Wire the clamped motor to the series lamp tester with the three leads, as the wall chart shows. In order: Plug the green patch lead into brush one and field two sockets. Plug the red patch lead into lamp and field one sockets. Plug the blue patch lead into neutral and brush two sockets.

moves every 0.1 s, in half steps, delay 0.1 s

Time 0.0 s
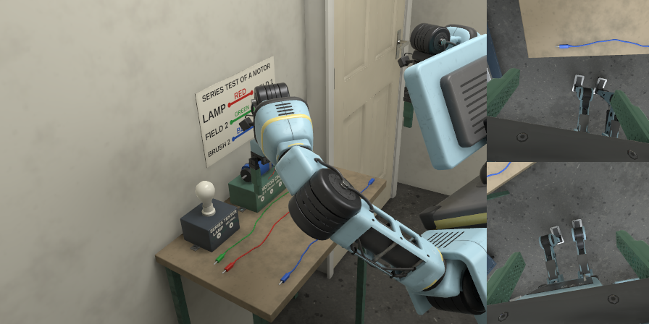C528 R607626530500600500579500562110e671608552 L505639481501600500579499561110e523606410

hold
B504499504
B515496513
B530493525
B543490536
B552488544
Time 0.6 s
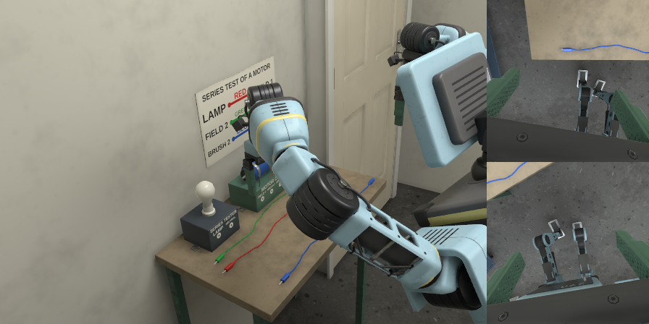C528 R599626535500600500575500566110e664608558 L500638481501600501576499565110e521606411

B557487548
B557487549
B552489545
B544491537
B531493526
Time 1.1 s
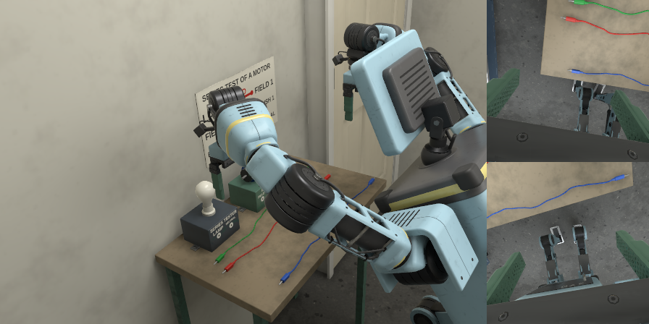C528 R567626553500600500563500578110e628608585 L479639482501600501563499577110e513606416

B516496515
hold
hold
hold
hold
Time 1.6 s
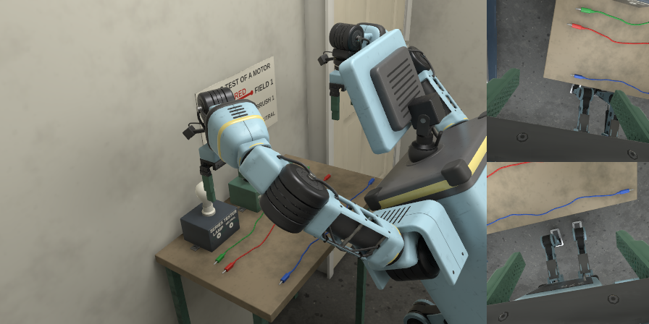C528 R561626554500600500560500580110e617608592 L475638480501600501560499580110e510606417

hold
hold
hold
R496508514500502500460 L508504466492488507460
R490518528500506500460 L516508430485478513460
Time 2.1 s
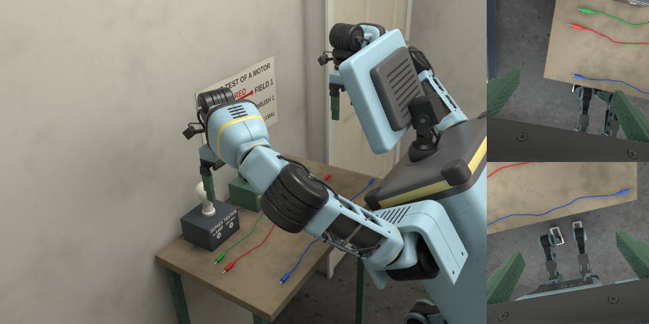C528 R560626555500600500560500580110e617608592 L475639480500600500559500580110e510606417

R488528541500512500460 L521512406484472515460
R484534551500516500460 L522516393486470517460e534510414
R482540558500518500460 L521524385491470513460e550508405
R480544563500522500469 L520532383500474508465e562512402
R480546563500526500500 L516542388511478501500e556536397
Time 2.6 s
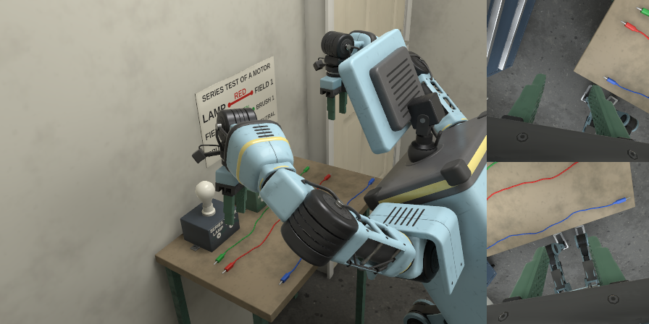C528 R556635568500600500570500571041e618614597 L480644453488599487535516592046e519607396

R479546561502530499500 L511548400519484494500e534574400
R480544556502530499500 L504552424528490487500e518592415
R481542554501530502500 L499554442530492482500e504606432
R483542553501532502500 L496552461532494482500e495602451
R483544553500534500500 L494552479532496482500e501582464
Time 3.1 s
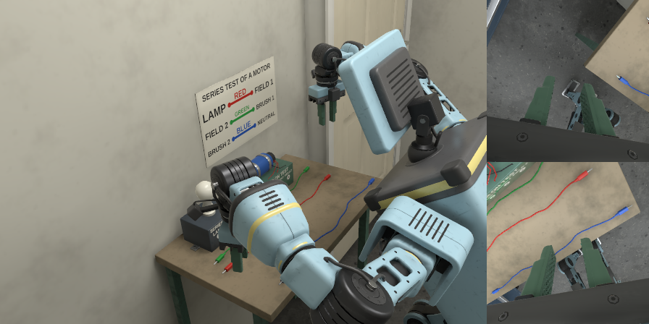C528 R551647584500600500587500549032e620621602 L482658432498600509525492597032e527627371

R483546553500536500500 L488552495533496479500e508550477
R482550556500540500500 L483558514536492474500e506534486
R482550551500542500500 L478562536534486473500e485536500
R482550550502542499500 L473566561529478470500e462552514
R483548547502540501500 L470564580518472471500
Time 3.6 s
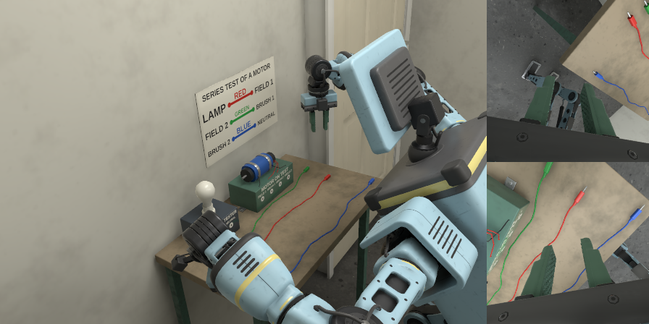C528 R547660598500600500599500514032e620627605 L478673436517590540511458590032e526643366

R486546542501538502500 L471558590505468475500
R487544540500538500500 L473550596493464477500e419620571
R485548538500538500500 L473544602483458480500e421600591
R485554538501540502500 L473538611474454485500e423570610
R485560540500542500500 L477538610465450488500
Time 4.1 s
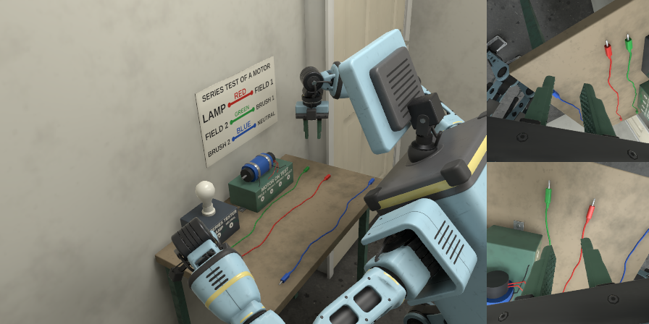C528 R542673609500600500598500478032e618632607 L471687462522587544471463588032e507669382

R485560538500542500500 L477534608460446493500
R485568534500538500500 L477530603460446498500e449494614
R486568529502530501500 L479526594459448504500e459466605
R488564522502518501500 L476524587459448510500e467452602
R490556516 L475526577464454511500e477450595
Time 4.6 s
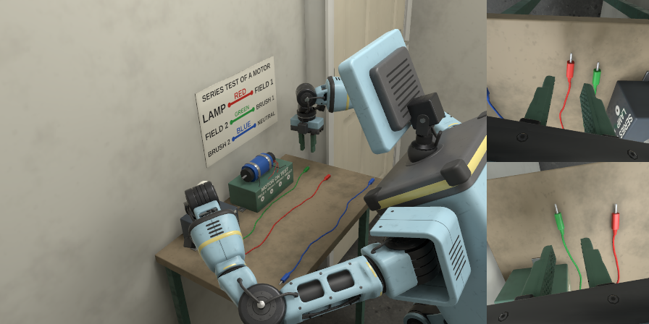C528 R538690619500600500585500447032e615640608 L465695491509598517431494572032e492673414

R492546509500500500500 L476524558474466510500e486460577
R495530504 L480520536484478509500e494476550
R498516501 L488514514e497488524
R500504500
L499500498500500500500
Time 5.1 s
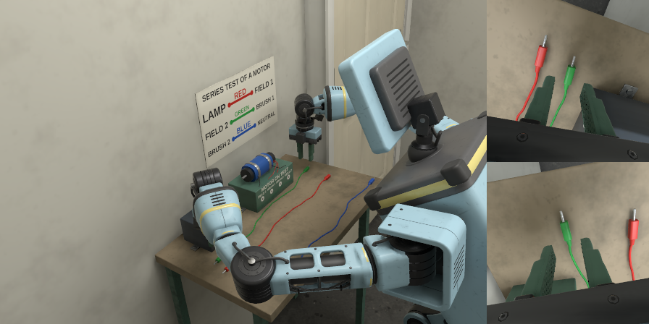C528 R537699621500600500584500446032e613645609 L461699502500600500416500555032e488664432

L500500500
hold
R500504500 L500504500
R500518500 L499518504
R499536502 L500536508
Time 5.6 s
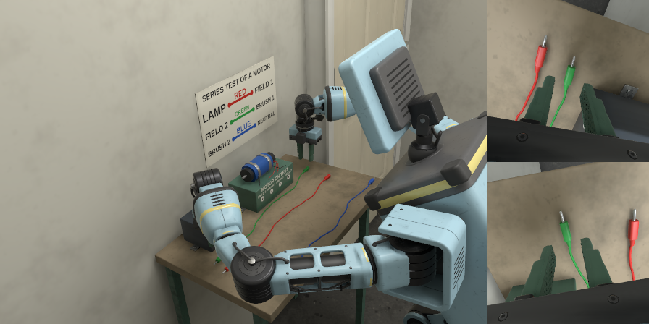C528 R537700621500600500584500446032e613645609 L461700502500600500416500555032e488664432

R499548504500498500500 L501550510500502500500
R499550502 L500552508
R500544500e496514501 L502542506
R500530500 L501530502
R499514498 L500516500
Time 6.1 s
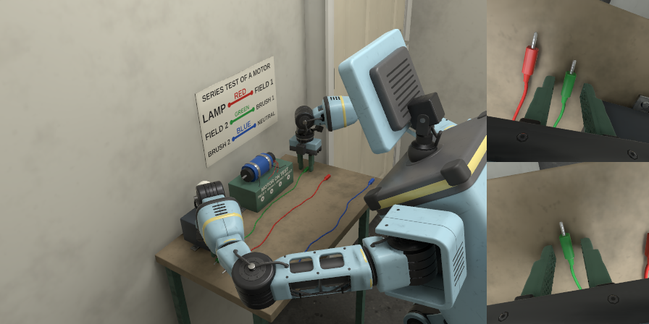C528 R537712621500600500584500446032e613650609 L461712505500600500417500555032e489669433

hold
hold
R500502500498500501468 L499504498500500500468
hold
R498502501500500500500
L498504501
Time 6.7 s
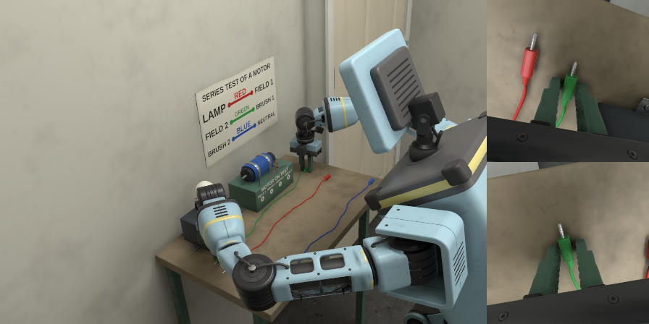C528 R537713621500600500584500446013e613651609 L461712504500600500417500555013e489670432

R498498501 L501498502
R499482498 L504480505500500500500
R503464495500498500500 L513458509500504500500
R507448488500484500500 L529444520502522501500
R509442481500470500500 L542442535503538503500e497472518
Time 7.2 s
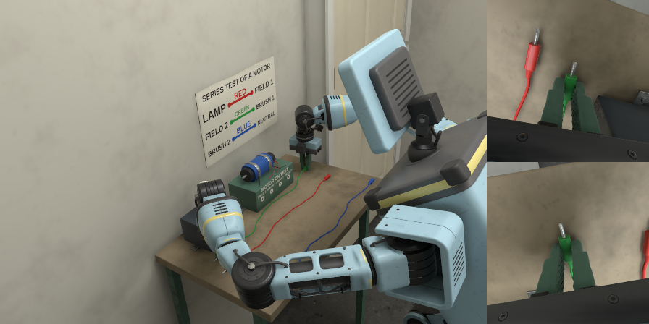C528 R537709621500600500585500447011e613649609 L462708505500600500417500556011e489669433

R506450477500462500500 L548450546503548503500
R506462477500458500500 L551464549503550503500
R506472477499456498500 L551472551505552503500
R503476476500454500500 L552476553505552503500
R503480474500454500500 L550482554504552501500
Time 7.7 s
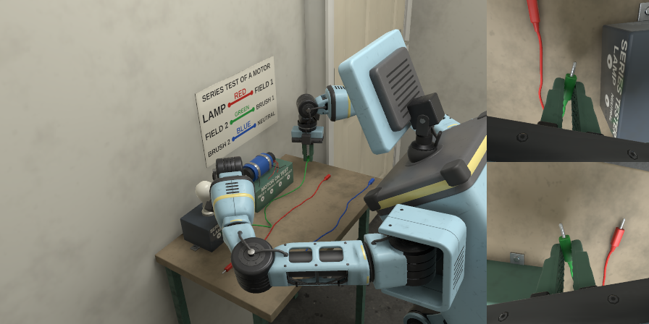C528 R539697615500600500598500480011e616644610 L475696517497600504449495586011e489664440

R503484476500456500500e499486498 L551486556504552501500
R501488477499456498500 L551488556506552500500
R501488477500456500500 L549490556506552500500
R501492477500454500500 L547494559506550500500
R502492479500456500500 L548494561506550500500e511490549
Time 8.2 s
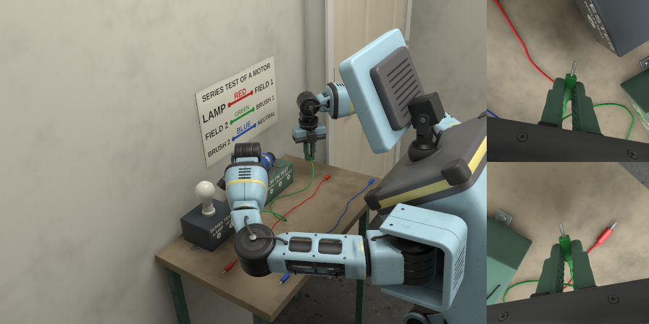C528 R539693608500600500598500522011e616641609 L489693531500600510495490599011e490663452

R499496477498456499500 L546496561506552500500
R500498479498456499500 L542498562506552498500
R498500480500456500500 L539502565506550498500
R496502480500456500500 L535504565506548498500
R493506483500456500500 L523506556504538499500
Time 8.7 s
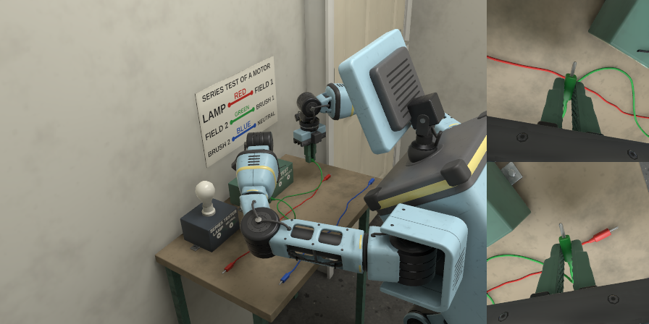C528 R539692603500600500582500557011e616642609 L501692546506599513538486592011e495661466

R491508486500460500500 L512506540504526499500
R493504492500476500500 L505504522502514499500
hold
hold
L502502501
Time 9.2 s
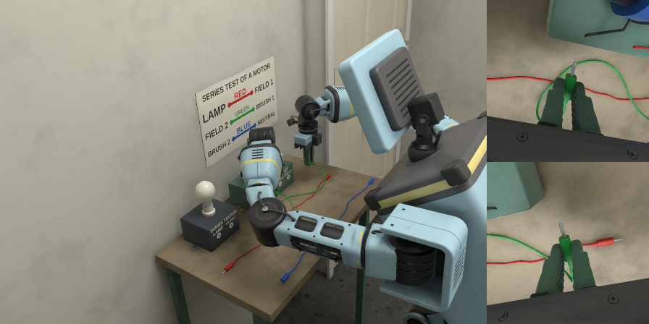C528 R538693599500600500560500580011e614643609 L505693557511598514560483578011e499661475

L511512515
L522526531
L528538544501502502500
L528544550
L518536545
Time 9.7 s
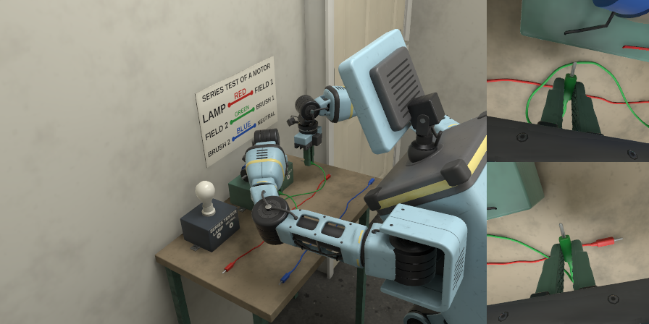C528 R538693599500600500561500580011e614643609 L510698563510599514560483578011e502664480

L508528533
L501516518502500501500e508498512
Re499492498
hold
hold
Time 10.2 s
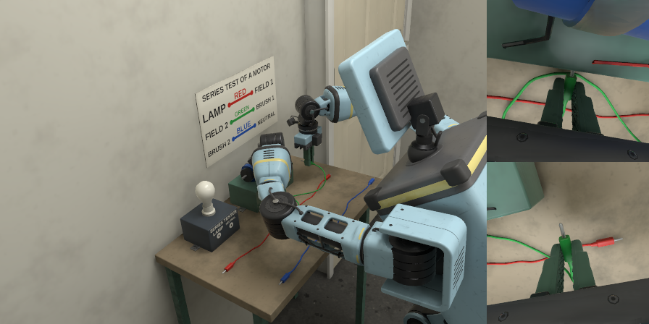C528 R538693599500600500561500579011e614643608 L512704570509598515561483577011e506665486

hold
L498500499
L494500500
L490502501
L491500505
L492500507
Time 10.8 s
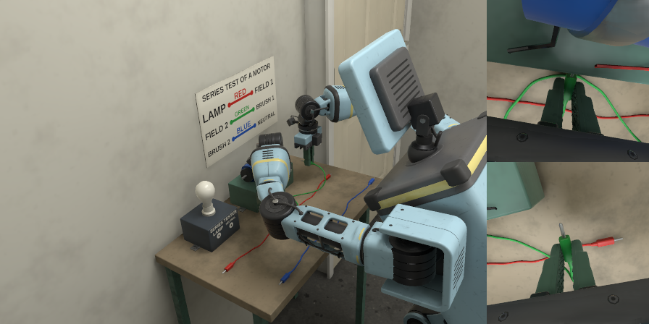C528 R538693599500600500561500579011e614642608 L511704570510598515561482577011e506665486

L492500507
L489500505
L487500506
L485500507
L485500507
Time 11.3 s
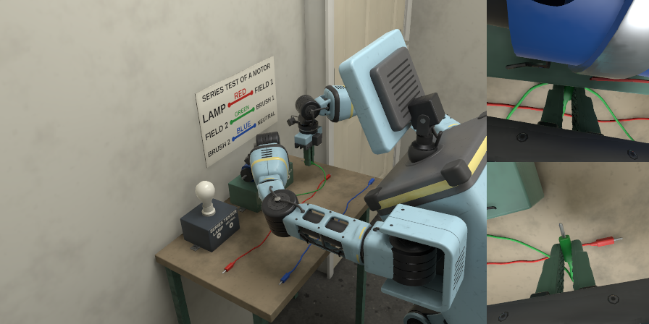C528 R538693599500600500561500579011e614642608 L509704572510598515561482577011e508664487

L485500507
L484500509
L480502510
R499502502 L482502510
hold
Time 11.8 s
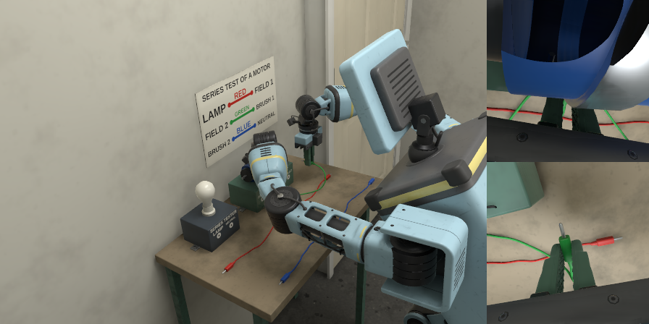C528 R538692599500600500561500579011e614642608 L507704573511598514561482577011e510663490

hold
L494502500
L501502496
hold
L501500496
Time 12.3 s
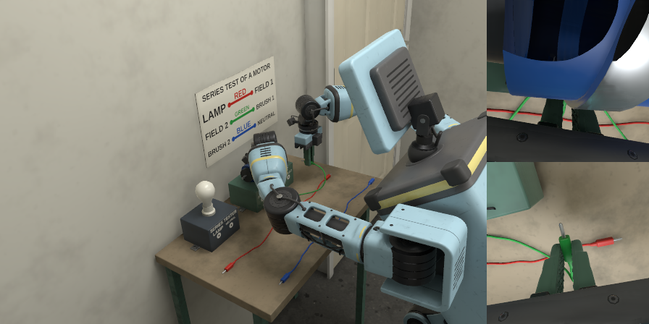C528 R538693600500600500561500579011e614642609 L507704573510598515561482577011e509664489

L501500496
hold
L500500500500500500500
hold
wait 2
L499500498500500500521
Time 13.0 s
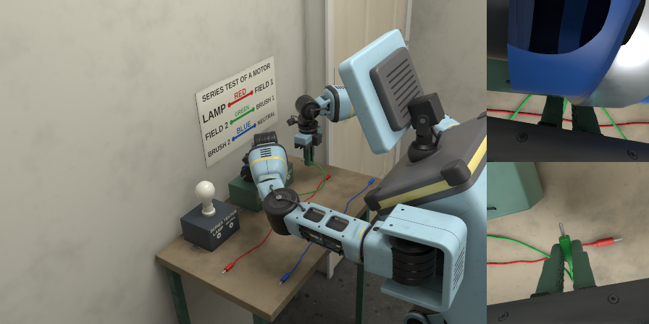C528 R538693599500600500561500579011e614642608 L507704573510598515561482577011e509664488

hold
hold
hold
L502498499
L505486494498500501500
R499500498 L508470485
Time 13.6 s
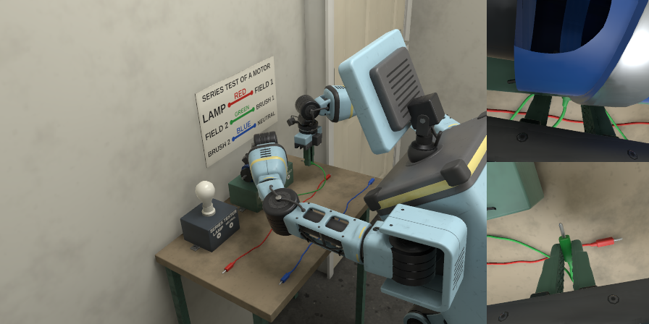C528 R538693599500600500561500579011e614642608 L507704573510598515561482577032e508664488

R492510488 L510456470
R479524473 L507450454499500498500
R467538462501498502500 L500456437
R458544459 L495468428
R460540466501498502500 L494480433
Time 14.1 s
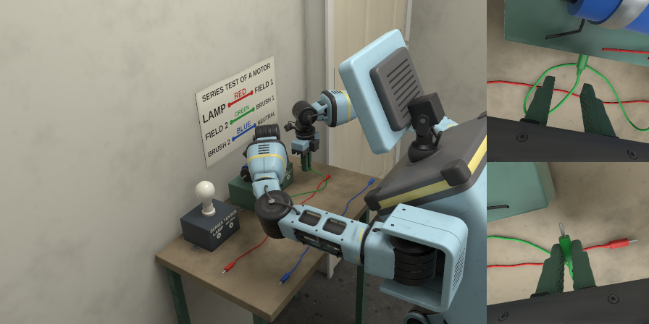C528 R534697595500600500560500580011e610644607 L509693563510598515561483577032e502661480

R467532481 L494490447e475500451
R481518493 L496496468
hold
R500500500
hold
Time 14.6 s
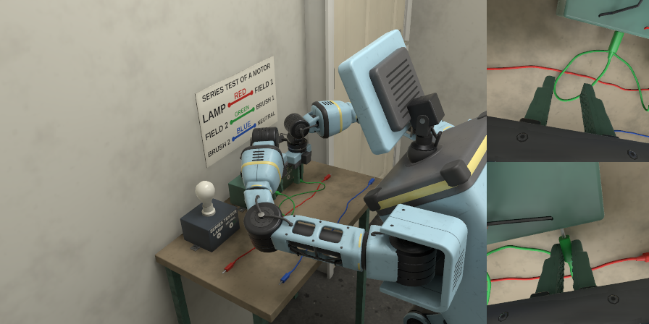C528 R527704590499600500560500580011e603648603 L507690551510598514561483577032e496661470

hold
R497500503
R494500508
R492500509
R492500507
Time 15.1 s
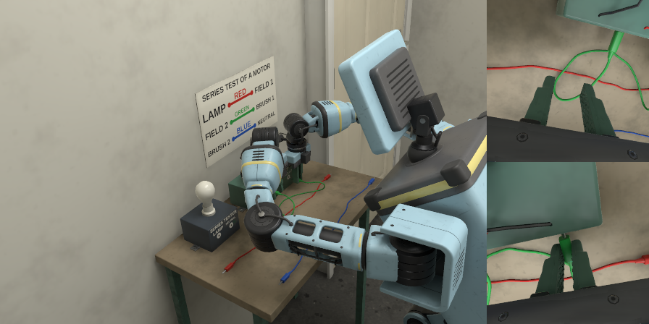C528 R526704591499600500560500580011e602648603 L507690551510598514561483577032e496661470

R491500505
R491500505
R492500507
R490500509
R488500510
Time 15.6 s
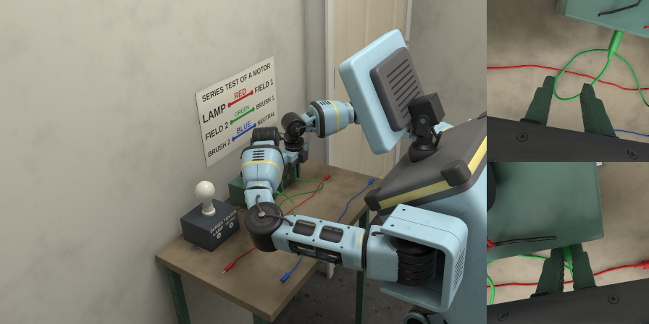C528 R524704592499600500559500580011e601648602 L507690551510598514561483577032e496661470

R488500510
R488500510502500501500
R485502513
R483502514 L498502501
R486502510
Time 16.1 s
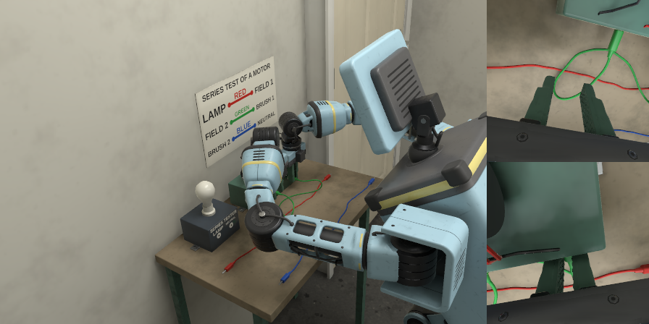C528 R522704594500600500559500580011e598649601 L508690551510598514561483577032e496661470

hold
hold
R497502503
R502502499
R504500499
hold
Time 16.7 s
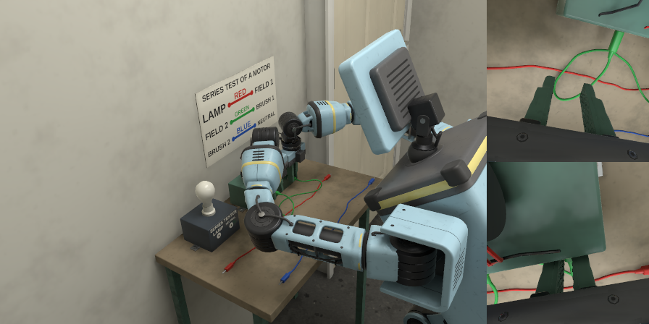C528 R522704594499600501560500580011e599649601 L507690551510598514561483577032e496661470

hold
R501500498500500500521
hold
R502500499
hold
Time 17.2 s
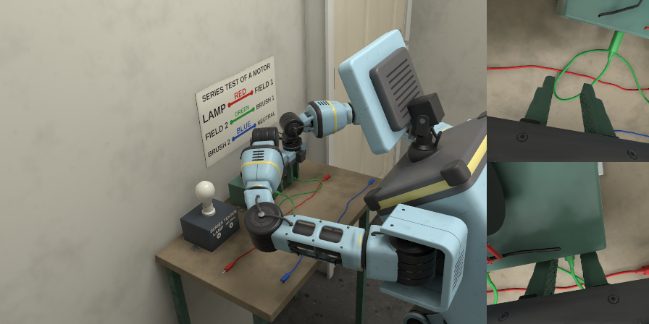C528 R522704593499600501559500580032e599649601 L507690551510598514561483577032e496661470

R502496499 L497500497500498500500
R508478498 L487502479500490500500
R518460497500504500500 L473502460498480501500
R531452499500522500500 L459504441496466501500
R539456503500542500500e534468515 L454506431494452502500
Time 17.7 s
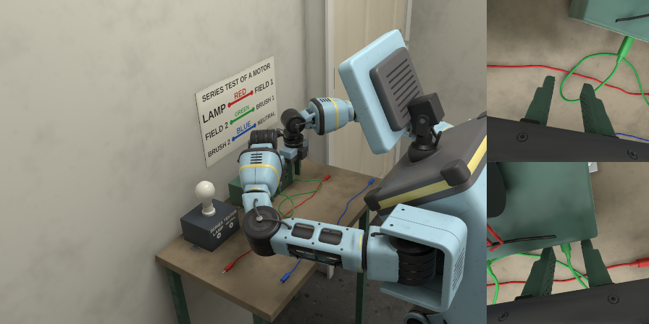C528 R524700593499600501560500580032e601647602 L504691547508599514555483582032e494662466

R542468506499552498500e536474516 L454506431494446502500
R542480508498554499500e539480517 L457504434494446502500
R539488511498554501500 L460506437494446500500e488492441
R537494512500554500500 L461508441494446500500e490478447
R537498512499554498500 L461506441494446500500e492482448
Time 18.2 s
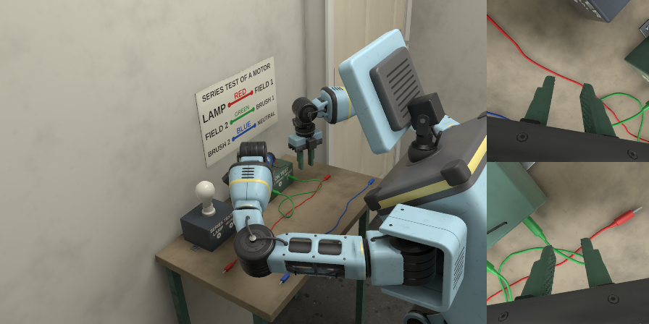C528 R535692594499600501589501545032e611640607 L492692529501599512511488599032e490663449

R537500512499554498500 L463508440493446498500e495494451
R535502512500556500500 L463510440493446498500
R533506513500554500500 L463510440493446498500
R534512515498554501500 L462512438493446498500
R532512515498554501500 L459512435495446497500
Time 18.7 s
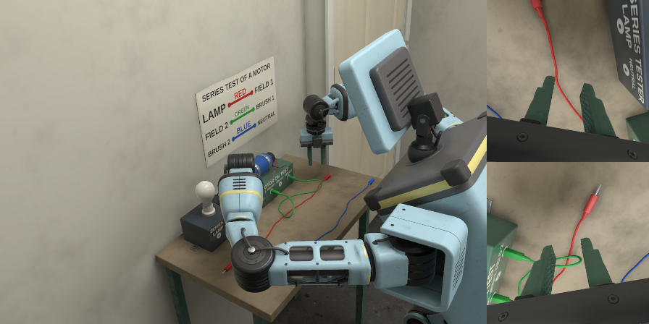C528 R545692598500600501600500495032e621639610 L481695513498600505460494592032e488661436

R531514518500554500500 L458514431494448495500
R529518518500554500500 L457516429496452495500
R525522520500550500500e523504508 L463514440497464497500
R520524517500542500500e521504506 L472510456498478499500
R512514511500524500500e511500503 L485506477498490501500
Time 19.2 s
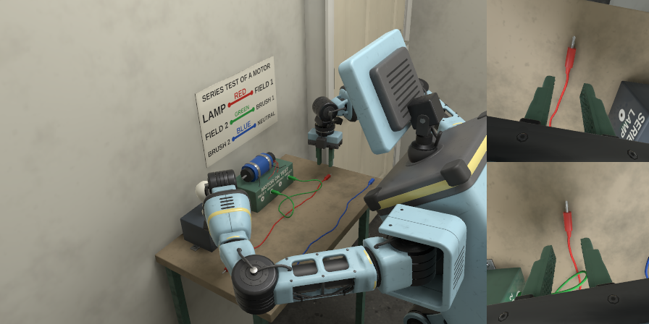C528 R553697602500600500585500448032e629641613 L470698496500600500424500565032e489663423

hold
R500500500500502500500
R500500500
hold
hold
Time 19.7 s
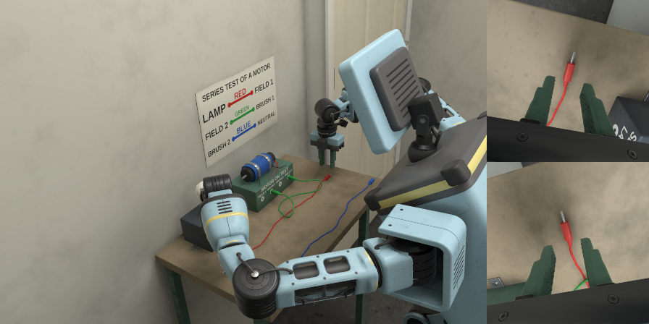C528 R554699604500600500579500438032e631641614 L468699493500600500421500562032e489663421

hold
R500518500 L501516502
R498536501498498501500 L501536504502502499500
R498550501 L501550504e502514493
R500554500500498500500 L501554502
R502546499 L500544500
